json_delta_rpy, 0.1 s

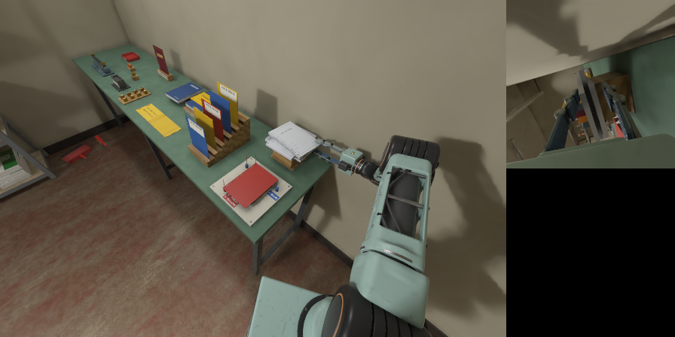R 724 44 114, 54 83 -16, -9 -14 -99, 51. Base. Head 16 50. Camera -7 156 760, 62 18 -77, 28 -96 0

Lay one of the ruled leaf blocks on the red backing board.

{"arm": {"position": {"x": -0.7, "y": -2.9, "z": 2.8}, "rotation": {"roll": 0.9, "pitch": -0.8, "yaw": 0.2}, "grip": 0.36}}
